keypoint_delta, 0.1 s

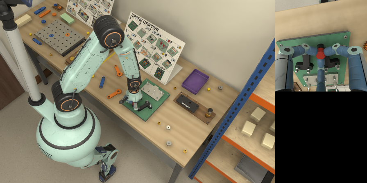R -16 1289 765, -1 100 -1, -20 1 98, 15, tips 0 -17 131, 14 7 130, -13 7 130. Base. Camera 1322, 0 83 55, 100 0 0

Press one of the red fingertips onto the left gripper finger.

R500503500496500514504500486t500510493i487491489m512492491 B500500500
